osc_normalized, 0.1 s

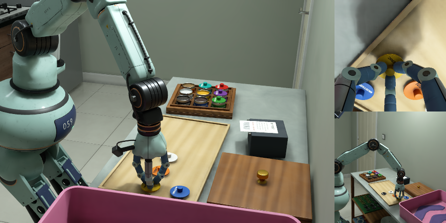R 463 -293 833, 1 -1 -100, -22 98 -1, 13, tips 0 -15 147, 13 7 147, -12 7 147. Base. Camera 764 -1198 1484, -25 87 -42, 96 27 0

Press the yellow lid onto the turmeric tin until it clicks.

[0.000, 0.000, 0.000, 0.000, 0.000, 0.000, 1.00, 0.000, 0.028, -0.016, -0.039, -0.026, -0.023, 0.040, -0.020, -0.022, 0.000, 0.000, 0.000]
